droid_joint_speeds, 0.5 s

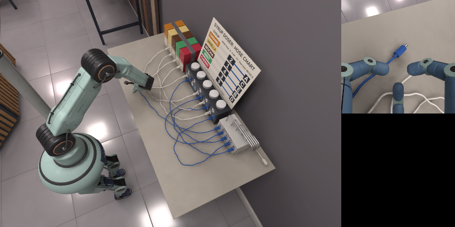R joints -20 43 103 -113 -43 103, 436 336 56, -11 65 -76, 78 52 34, 32, tips 0 -24 133, 20 12 133, -21 12 133. Torso joints 316. Base. Camera 317 -497 1086, 19 45 -87, 92 -40 -1

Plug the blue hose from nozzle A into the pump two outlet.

[-0.06, 0.05, -0.03, 0.05, 0.04, 0.00, 0.78, 0.000, 0.000, 0.000, 0.000, 0.000, 0.000, 0.000, 0.000, 0.000, 0.000, 0.000, 0.000, 0.000]
